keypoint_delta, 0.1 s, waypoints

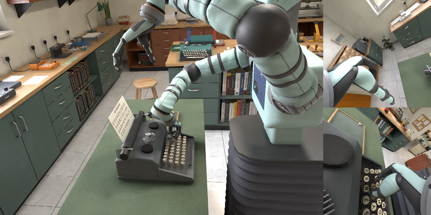R 12 665 971, -10 99 -9, 72 14 68, 11, tips 13 22 105, 13 56 106, 6 36 60. L -83 202 662, 0 100 0, 92 0 39, 81, tips 13 10 103, 18 -89 104, 3 -90 105. Base. Camera 746, -3 46 89, 100 7 0

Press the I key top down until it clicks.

R501496500496500498503502503t500500500i499500500m500500502 L500500501500500500500500500 B500500500
